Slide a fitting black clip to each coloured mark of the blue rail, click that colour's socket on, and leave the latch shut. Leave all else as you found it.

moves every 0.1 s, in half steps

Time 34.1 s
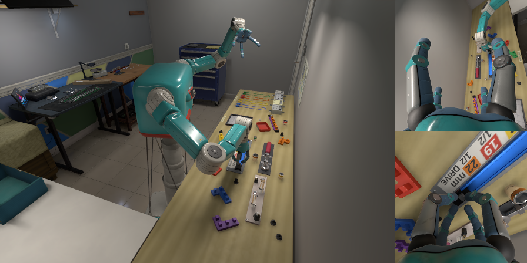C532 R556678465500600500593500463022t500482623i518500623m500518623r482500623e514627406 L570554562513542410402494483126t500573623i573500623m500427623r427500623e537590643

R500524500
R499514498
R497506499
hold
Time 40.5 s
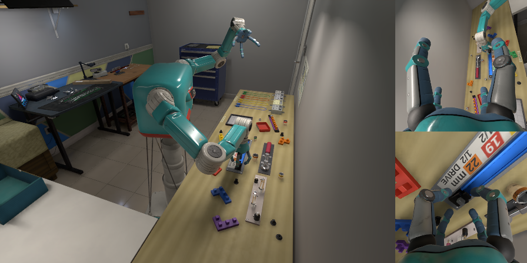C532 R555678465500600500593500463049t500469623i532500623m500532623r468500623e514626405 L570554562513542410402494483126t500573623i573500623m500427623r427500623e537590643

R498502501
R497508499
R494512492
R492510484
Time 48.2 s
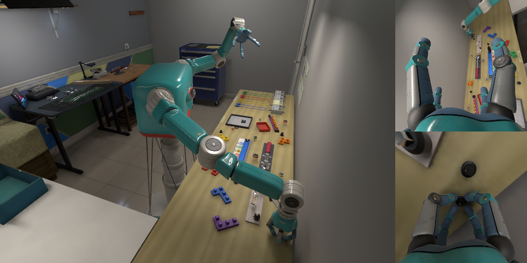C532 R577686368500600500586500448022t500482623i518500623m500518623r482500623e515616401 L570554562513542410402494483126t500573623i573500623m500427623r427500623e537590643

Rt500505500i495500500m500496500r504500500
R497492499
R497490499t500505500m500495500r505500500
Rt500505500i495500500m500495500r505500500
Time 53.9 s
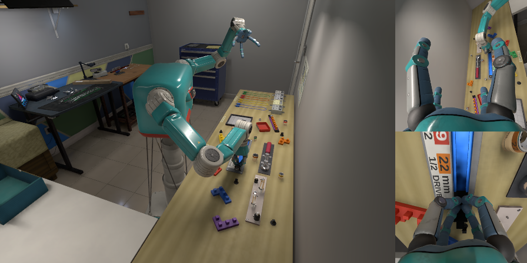C532 R555681463500600500541500409004t500492622i509500622m500509622r490500622e512630406 L570554562513542410402494483126t500573623i573500623m500427623r427500623e537590643

R498508501
R498508501
R498498501
hold
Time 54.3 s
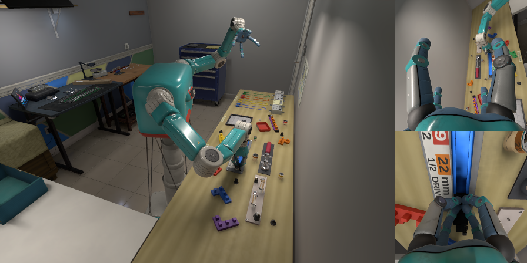C532 R555682464500600500541500409004t500492622i509500622m500509622r490500622e512631406 L570554562513542410402494483126t500573623i573500623m500427623r427500623e537590643

hold
hold
R499498498
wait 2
R501498504
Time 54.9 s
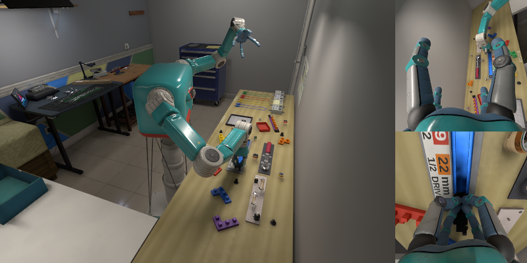C532 R555682463500600500541500409004t500492622i509500622m500509622r490500622e512630406 L570554562513542410402494483126t500573623i573500623m500427623r427500623e537590643

R501498509
R501498509
hold
hold
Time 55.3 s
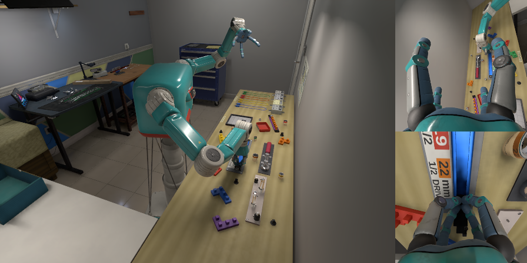C532 R556682465500600500541500409004t500492622i509500622m500509622r490500622e513631407 L570554562513542410402494483126t500573623i573500623m500427623r427500623e537590643

R502498506
R502498511
hold
hold
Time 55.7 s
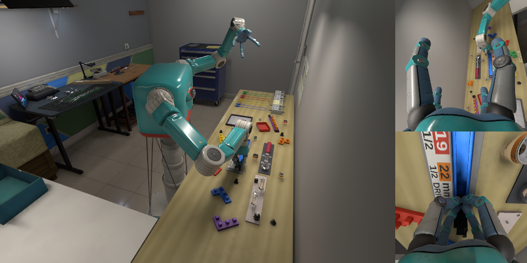C532 R556682466500600500541500409004t500492622i509500622m500509622r490500622e514631408 L570554562513542410402494483126t500573623i573500623m500427623r427500623e537590643

hold
Rt500511493i482500488m500483489r518500488
Rt500504497i491500495m500492495r509500495
Rt500495501i503500500m500503500r498500500
Rt500492501i507500501m500507501r494500501
R500498500t500491502i508500501m500508502r493500501
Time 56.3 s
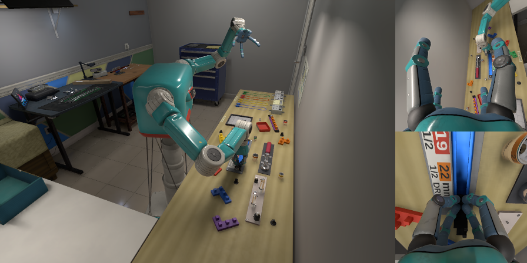C532 R556682466500600500541500409012t500486622i513500622m500512622r487500622e513631408 L570554562513542410402494483126t500573623i573500623m500427623r427500623e537590643

Rt500495501i506500501
Ri502500501m500503501r497500501
Rr499500500
hold
R498496501t500501500
R497494499
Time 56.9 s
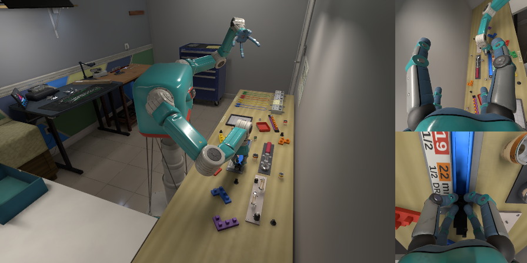C532 R556682466500600500541500409019t500484623i516500623m500517623r484500623e514631408 L570554562513542410402494483126t500573623i573500623m500427623r427500623e537590643

R496492498
R498488497
R497486495
R497486492
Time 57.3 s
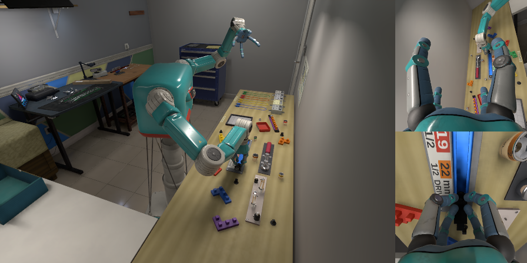C532 R556680465500600500541500409019t500484623i516500624m500517623r484500623e513630407 L570554562513542410402494483126t500573623i573500623m500427623r427500623e537590643

R494490487
R493492490
hold
R499496498
R499498498
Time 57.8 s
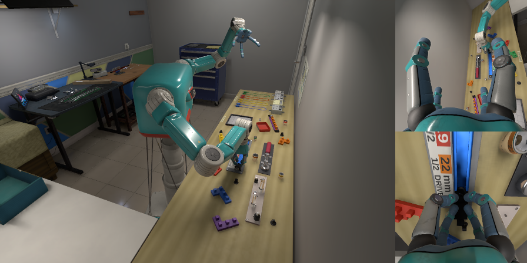C532 R555679464500600500541500409019t500484623i516500624m500517623r484500623e513629405 L570554562513542410402494483126t500573623i573500623m500427623r427500623e537590643

hold
hold
R497500495t500504500i495500500m500495500r503500500
R494502492t500505500i494500500r504500500
R494504492t500505500i494500500m500494500
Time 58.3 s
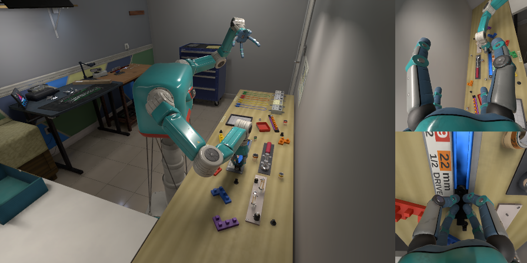C532 R555680462500600500541500409012t500488623i512500624m500513624r486500623e512629405 L570554562513542410402494483126t500573623i573500623m500427623r427500623e537590643

R497508495t500505500i493500499m500494499r505500500
R499508498t500505500i494500499m500494499r505500500
R498506501t500505500i494500499m500494500r505500500
R500502507t500505500i494500500m500495500r505500500
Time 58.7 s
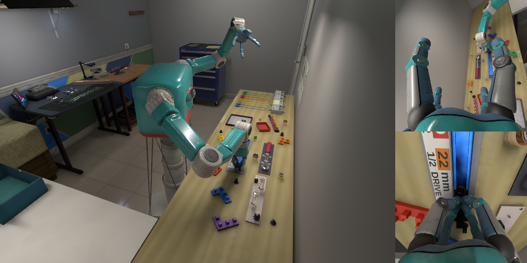C532 R555682462500600500541500409002t500492624i508500624m500508624r490500623e511630404 L570554562513542410402494483126t500573623i573500623m500427623r427500623e537590643

R504498514t500505500m500494500r505500500
R511496531m500495499r506500500
R518498548t500507496i489500494m500490495r509500496
R522498565t500513493i483500490m500483490r516500491
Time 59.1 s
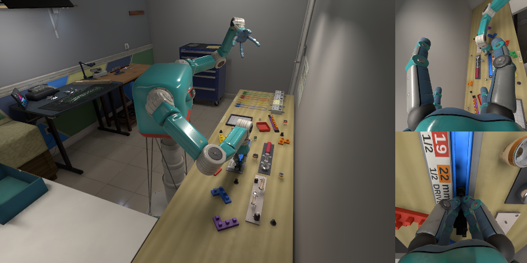C532 R557682468499600499541499409000t500494625i506500625m500507625r492500625e515631409 L569554562513542410402494483126t500573623i573500623m500427623r427500623e537590643

R527496576t500516490i478500485m500477485r521500486
R529496584503500498500t500523484i469500475m500469475r529500476
R532496587i469500476m500470476r529500477
R530494588t500523483i468500474m500468474r530500476
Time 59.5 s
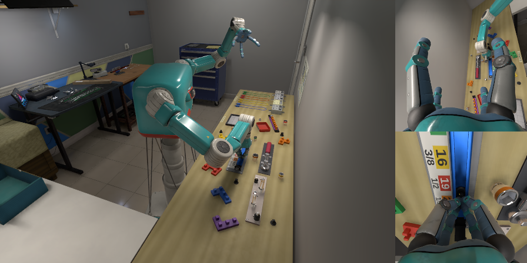C532 R563682482499600498540499408000t500495624i506500624m500505624r494500623e523632421 L569554562513542410402494483126t500573623i573500623m500427623r427500623e537590643

R530494588t500524483i467500473m500468473r530500475e532506573
R530494588e528504575
R532494587e528498575
R532494587t500523483i468500473m500468474e527494576
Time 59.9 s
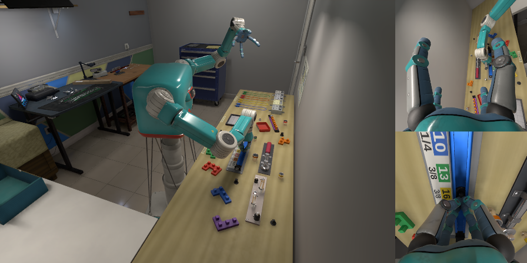C532 R568682497498600498540499408000t500495624i506500624m500505624r494500623e529632436 L569554562513542410402494483126t500573623i573500623m500427623r427500623e537590643

R532494587m500469474r529500476
R529494584m500468474r530500476
R525494574504498495500m500468473r530500475
R519494554
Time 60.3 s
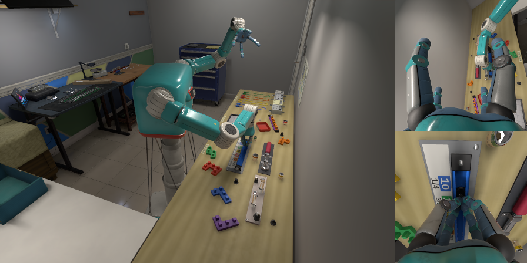C532 R573682511499600498541499409000t500495624i506500624m500505624r494500623e533630450 L570554562513542410402494483126t500573623i573500623m500427623r427500623e537590643

R512494536
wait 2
R500496507t500524482i467500471m500467472r531500474
hold
Rt500523483i467500472m500468473r530500475
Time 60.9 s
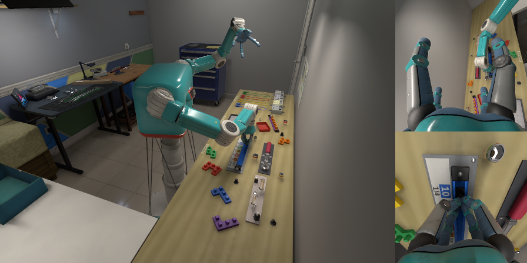C532 R575682513500600499541499409000t500496624i506500624m500505624r494500623e534629454 L570554562513542410402494483126t500573623i573500623m500427623r427500623e537590643

R498490504t500515489i476500481m500477482r522500483
R498476501500500500500t500500496i495500493m500496494r504500494
R499448498t500489499i510500498m500510499r491500499
R498422494501500497500t500489500i511500500m500511500r489500501
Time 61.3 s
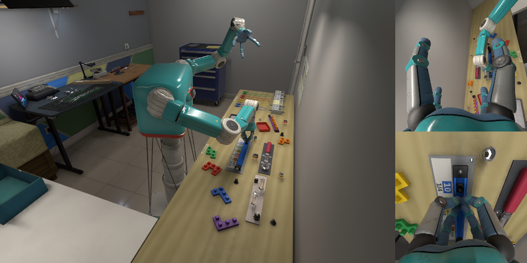C532 R574674513500600499541499409006t500490622i510500622m500509622r490500622e535626453 L570554562513542410402494483126t500573623i573500623m500427623r427500623e537590643

R499410477504502492500t500491501i509500501m500510501e506476462
R497410456507504486500r495500501
R496432428510506479500r498500500
R496458407511506473500
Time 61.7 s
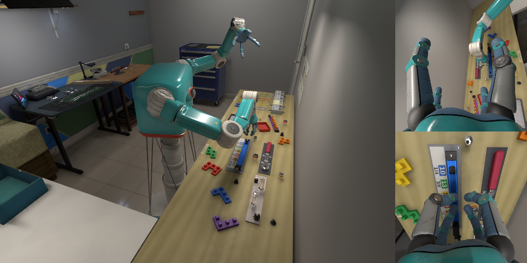C532 R575658501514599505538499407020t500483623i517500623m500517623r483500623e535622440 L570554563513542410402494483126t500573623i573500623m500427623r427500623e537590643

R496480397508508473500
R497492394506510472500e445516392
R497496394504512471500e436516401
R495498395503512472500e431508407
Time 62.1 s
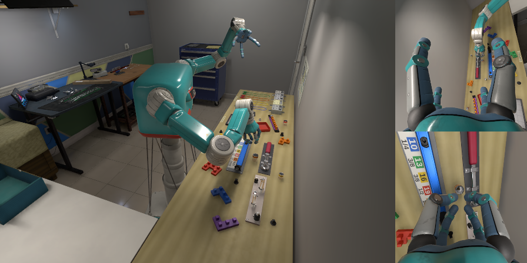C532 R575656478536593507530496405021t500483623i517500623m500517623r483500623e523625415 L570554562513542410402494483126t500573623i573500623m500427623r427500623e537590643

R498500396498512475500e430500417
R498500396496512479500
R498498396494512487500
R499498395492514496500
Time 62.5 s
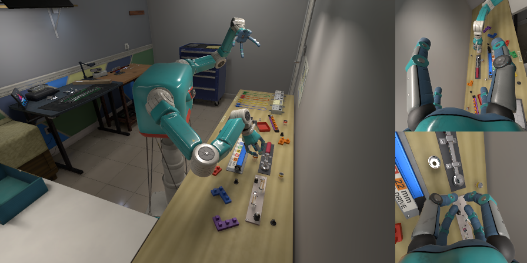C532 R575657454548588500520489403021t500483623i517500623m500517623r483500623e508623398 L570554562513542410402494483126t500573623i573500623m500427623r427500623e537590643

R501498396492514498500
R501498393491514501500
R500498392493514507500
R501498393496514512500
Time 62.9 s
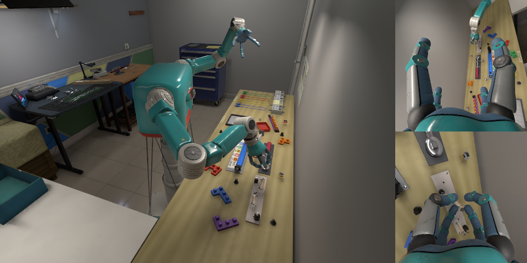C532 R575657430545589490510484402021t500483623i517500623m500517623r483500623e498616389 L570554562513542410402494483126t500573623i573500623m500427623r427500623e537590643

R501496393499512520500
R501496393501512526500
R501496393504512528500
R503498392507512529500
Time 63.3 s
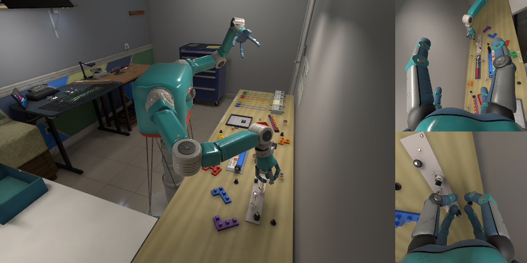C532 R575657407526596489504488401021t500483623i517500623m500517623r483500623e494609386 L570554562513542410402494483126t500573623i573500623m500427623r427500623e537590643

R503500392509512528500e512492504
R502508395511510527500e521500510
R502526405511506524500e530508516
R501546418510504522500
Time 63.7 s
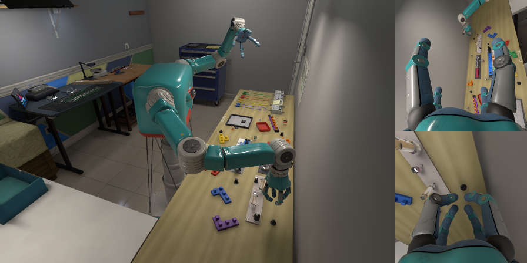C532 R575661386506600497499497400021t500483623i517500623m500517623r483500623e499609388 L570554562513542410402494483126t500573623i573500623m500427623r427500623e537590643

R499558448507504514500
R499562477503502508500
R499550491
R499534498
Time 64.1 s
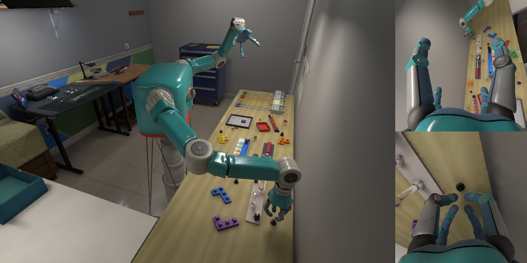C532 R575673380500600500498500400021t500483623i517500623m500517623r483500623e504614392 L570554562513542410402494483126t500573623i573500623m500427623r427500623e537590643

R497518499
R498506501
hold
R498498501
hold
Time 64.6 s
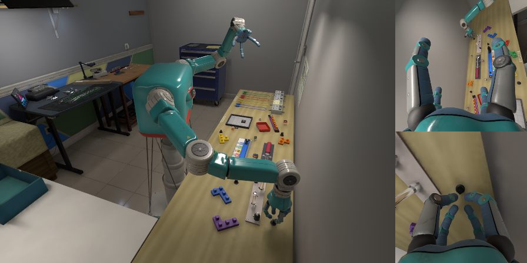C532 R575676381500600500498500400021t500483623i517500623m500517623r483500623e504615392 L570554562513542410402494483126t500573623i573500623m500427623r427500623e537590643

hold
R500502500500502500500
R499508503
R502518506502504499500
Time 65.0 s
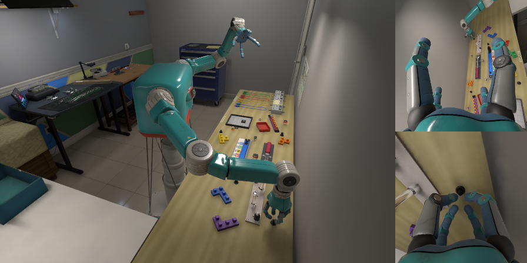C532 R576677381500600500497500400021t500483623i517500623m500517623r483500623e504615393 L570554562513542410402494483126t500573623i573500623m500427623r427500623e537590643

R503526508502506499500
R502528506
R501524504
R498514501
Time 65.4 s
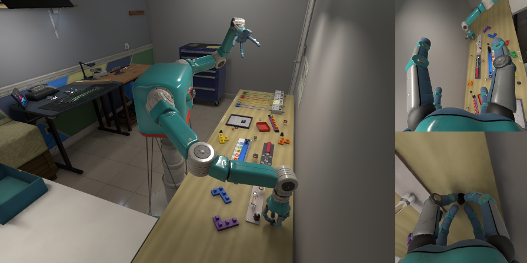C532 R576683382500600501495501400021t500483623i517500623m500517623r483500623e505618394 L570554562513542410402494483126t500573623i573500623m500427623r427500623e537590643

R497506499
hold
R500498500
hold
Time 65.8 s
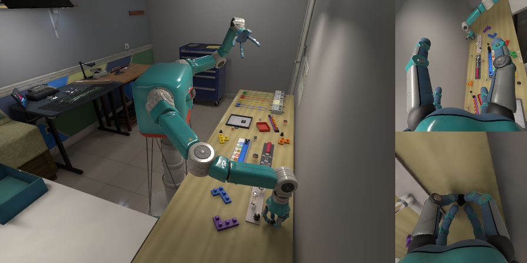C532 R576684382500600501495501400021t500483623i517500623m500517623r483500623e506619395 L570554562513542410402494483126t500573623i573500623m500427623r427500623e537590643

hold
Rt500504500i495500500m500495500r504500500
Rt500505500r505500500
Rt500505500i494500500m500495500r505500500
Rt500505500i494500500m500494500r505500500
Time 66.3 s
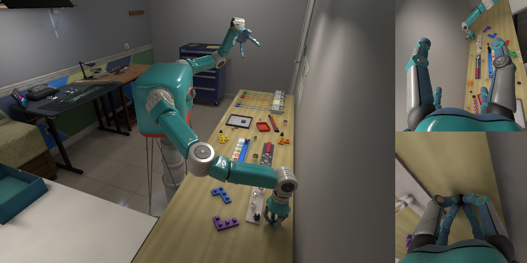C532 R576684382500600501495501400011t500488623i512500624m500513623r487500623e506619395 L570554562513542410402494483126t500573623i573500623m500427623r427500623e537590643

Rt500505500i494500500m500494500r505500500
Rt500505500i494500500m500494500r505500500
Rt500501499i497500499m500497499r502500499
Rt500509494i486500491m500486491r514500492
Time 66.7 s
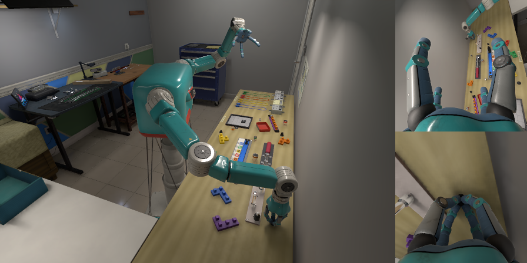C532 R576684382500600500495501400006t500490624i509500624m500510624r489500624e506619395 L570554562513542410402494483126t500573623i573500623m500427623r427500623e537590643

Rt500517488i475500481m500475481r524500482
Rt500522484i469500474m500469474r530500475
Rt500521485i470500475m500470475
Rt500520486m500470476
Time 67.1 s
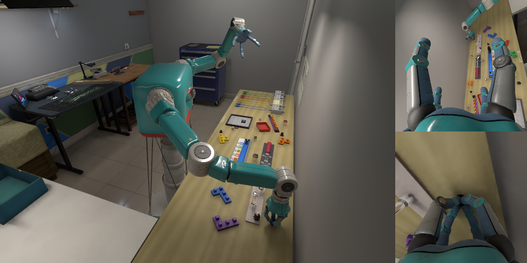C532 R576684382500600500495500400003t500492622i508500623m500509623r490500623e506619395 L570554562513542410402494483126t500573623i573500623m500427623r427500623e537590643

Rr530500476
hold
hold
R498490501
R499476498
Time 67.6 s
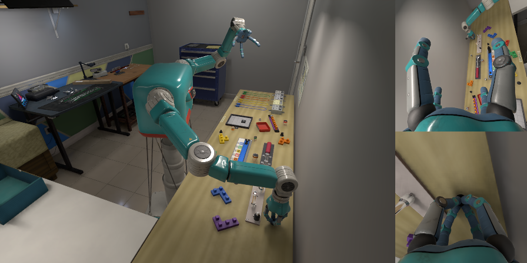C532 R576683382500600501495501400003t500492622i508500623m500509623r490500623e505619394 L570554562513542410402494483126t500573623i573500623m500427623r427500623e537590643

R499448498
R498424504
R494410516496498491500
R489408531492496484500
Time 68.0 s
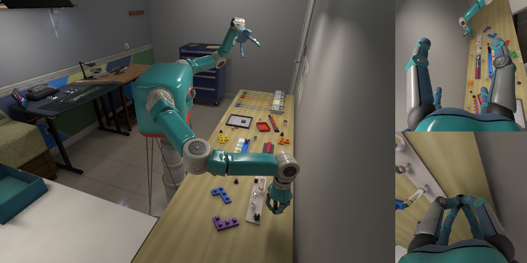C532 R576667384505600498496498400003t500492622i508500623m500509623r490500623e502612390 L570554562513542410402494483126t500573623i573500623m500427623r427500623e537590643

R482424555486492478500e446474466
R477446578484490472500
R473470593486486471500
R472486598487484473500
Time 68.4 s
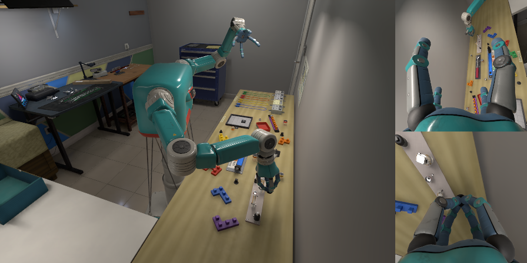C532 R572657401526596487503486401003t500492622i508500623m500509623r490500623e491607384 L570554562513542410402494483126t500573623i573500623m500427623r427500623e537590643

R469494602488482472500t500519487m500470475r531500475
R469498602491482472500
R471498604496482479500
R472498603501482490500
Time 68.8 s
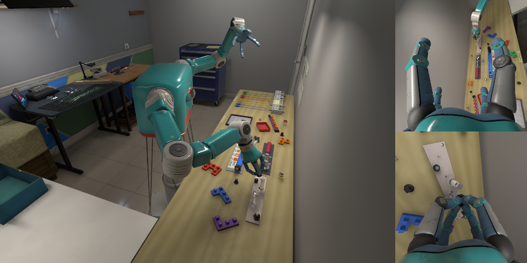C532 R566656423544589486512479403003t500492622i508500623m500509623r490500623e487609383 L570554562513542410402494483126t500573623i573500623m500427623r427500623e537590643

R473498600506482506500
R475496596508482519500
R478496594509482528500
R481498590508484531500
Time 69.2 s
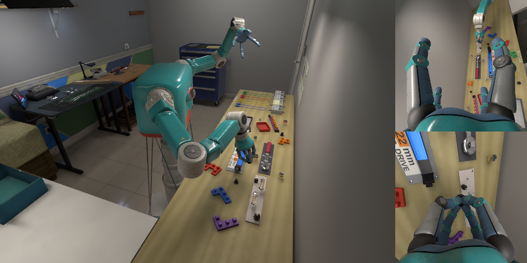C532 R561657445531595497528488405003t500492622i508500623m500509623r490500623e498614388 L570554562513542410402494483126t500573623i573500623m500427623r427500623e537590643

R480508585505486533500
R479520581503486534500
R482540570502488532500
R486560558500490529500
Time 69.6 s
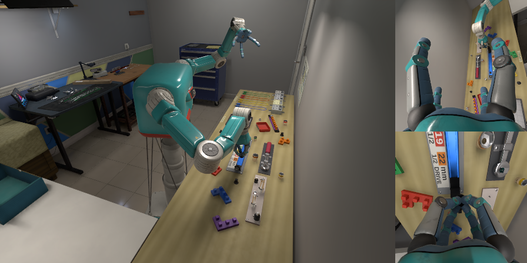C532 R556664461507600501539498408003t500492622i508500623m500509623r490500623e512620400 L570554563513542410402494483126t500573623i573500623m500427623r427500623e537590643

R492568532499494520500
R496564512499498510500
R497550502e491530508
R497532499e491522504
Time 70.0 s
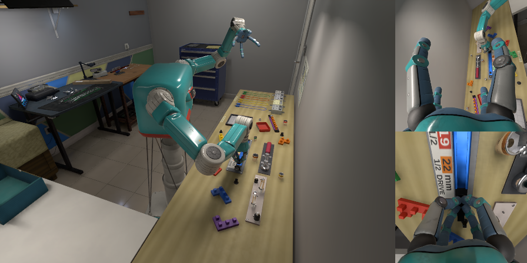C532 R555677464500600500540500409003t500492622i508500623m500509623r490500623e514627405 L570554562513542410402494483126t500573623i573500623m500427623r427500623e537590643

R500516500t500518488i469500475
R500506500
hold
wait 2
R499500498
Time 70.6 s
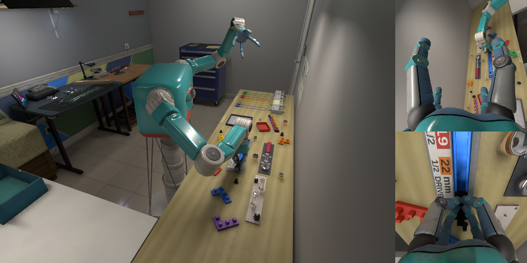C532 R556679464500600500540500409003t500492622i508500623m500509623r490500623e513629406 L570554562513542410402494483126t500573623i573500623m500427623r427500623e537590643

R498504497500498500500
R498508497
R498508497
R497508499
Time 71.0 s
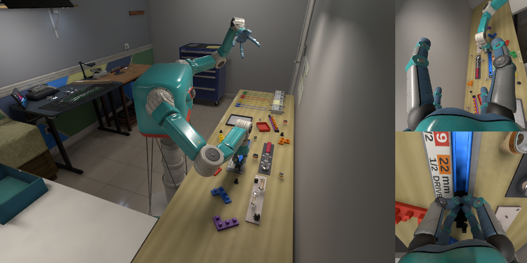C532 R555681464500600500541500409003t500492622i508500623m500509623r490500623e512629405 L570554562513542410402494483126t500573623i573500623m500427623r427500623e537590643

R498508501
R498508501
R497508499
R497498499
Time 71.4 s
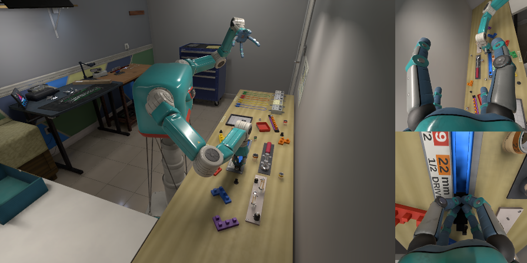C532 R555682464500600500541500409003t500492622i508500623m500509623r490500623e512630406 L569554563513542410402494483126t500573623i573500623m500427623r427500623e537590643

Rt500520486i470500475m500470476r530500476
R500498500
hold
hold
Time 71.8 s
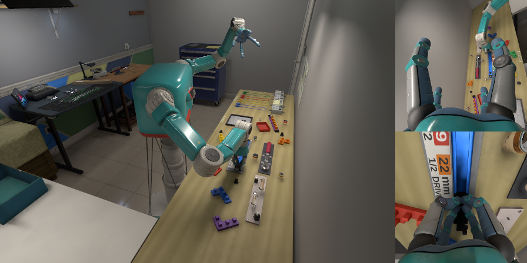C532 R555682464500600500541500409003t500492622i508500623m500509623r490500623e512630405 L570554562513542410402494483126t500573623i573500623m500427623r427500623e537590643

hold
R499500503
R503504508
R508504523
R514504543
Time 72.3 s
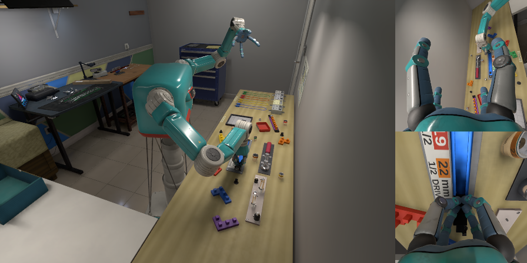C532 R556682466500600500541500409003t500492622i508500623m500509623r490500623e514630407 L569554562513542410402494483126t500573623i573500623m500427623r427500623e537590643

R520504559
R525502570
R529502579
R529502584
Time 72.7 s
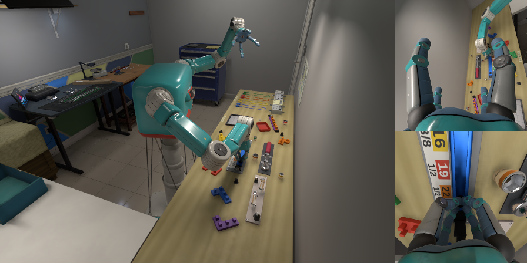C532 R561682477499600498541499409004t500494622i505500622m500511624r488500624e521631418 L569554562513542410402494483126t500573623i573500623m500427623r427500623e537590643

R530502585
R530500585
R529500587i474500479m500468475r533500475
R530500588505498497500
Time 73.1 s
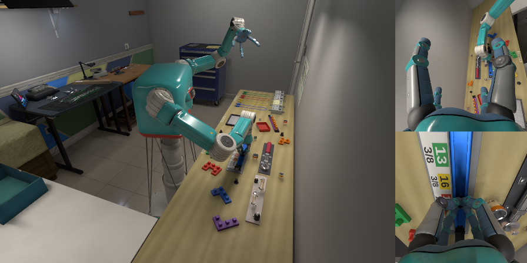C532 R566682491499600498541499409004t500494621i504500621m500511624r487500624e528631432 L569554562513542410402494483126t500573623i573500623m500427623r427500623e537590643

R529500584
R527500580
R523500567
R515500548
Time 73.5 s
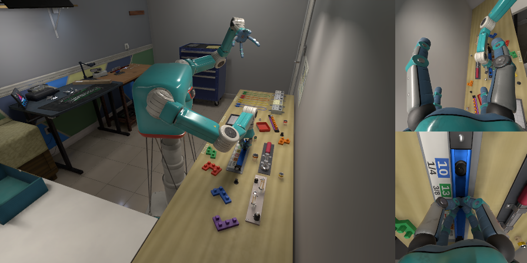C532 R571682504499600498541499409004t500494621i504500621m500511624r487500624e533629445 L569554562513542410402494483126t500573623i573500623m500427623r427500623e537590643

R508500531
hold
hold
Ri473500478
